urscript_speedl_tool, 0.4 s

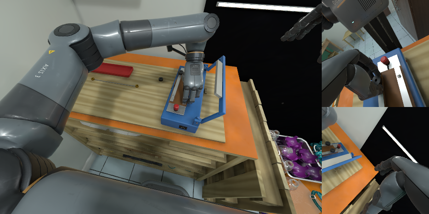R 389 162 330, 0 100 0, -7 0 100, 96, tips 17 -13 122, 29 106 123, 6 107 125, -18 107 121. L 102 371 336, 0 100 0, -1 0 100, 21, tips 17 -27 123, 25 -64 124, 6 -65 125, -13 -40 66. Base. Camera 482, 0 80 60, 100 0 0

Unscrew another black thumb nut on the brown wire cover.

speedl(in_tool([0.000, 0.000, 0.000, 0.00, 0.00, 0.00]), a=5) # right
rq_move(0) # right
set_thumb([0.000, 0.000, 0.000]) # right
set_index([0.000, 0.000, 0.000]) # right
set_middle([0.000, 0.000, 0.000]) # right
set_ring([0.000, 0.000, 0.000]) # right
speedl(in_tool([0.000, 0.000, 0.000, 0.00, 0.00, 0.00]), a=5) # left
rq_move(214) # left
set_thumb([0.002, -0.008, -0.002]) # left
set_index([0.001, 0.002, 0.001]) # left
set_middle([0.000, 0.007, -0.002]) # left
set_ring([0.000, 0.000, 0.000]) # left
set_base([0.000, 0.000, 0.000])
